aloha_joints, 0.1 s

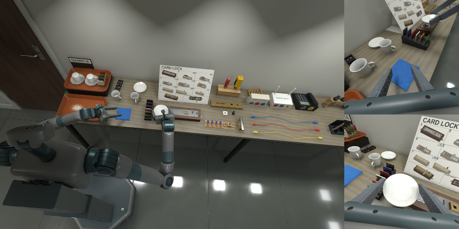R joints -6 42 25 121 -120 69 -10, 568 -470 118, 78 24 -57, 30 -96 0, 110. L joints 41 14 -64 120 23 -74 -150, 547 -142 81, 50 -60 -63, -77 -64 0, 60. Torso joints 700. Base. Camera -195 -528 1427, 49 -2 -87, 7 -100 6
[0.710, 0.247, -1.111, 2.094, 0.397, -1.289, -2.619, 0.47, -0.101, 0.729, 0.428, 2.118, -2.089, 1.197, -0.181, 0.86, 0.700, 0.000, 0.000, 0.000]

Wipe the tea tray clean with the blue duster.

[0.703, 0.243, -1.117, 2.069, 0.389, -1.265, -2.625, 0.47, -0.101, 0.729, 0.429, 2.118, -2.088, 1.197, -0.181, 0.78, 0.700, 0.000, 0.000, 0.000]
